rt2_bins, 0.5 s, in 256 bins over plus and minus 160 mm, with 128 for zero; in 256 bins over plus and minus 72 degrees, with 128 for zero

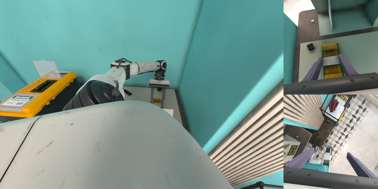R 343 -144 419, 0 0 -100, 0 -100 0, 128. L 345 547 93, -19 -43 -88, -92 39 0, 63. Base. Head 73 40. Camera 94 82 607, 22 74 -64, 96 -29 0

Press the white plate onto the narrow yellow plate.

0 128 128 128 128 128 128 0 129 128 126 128 128 128 150 128 128 128 128 128
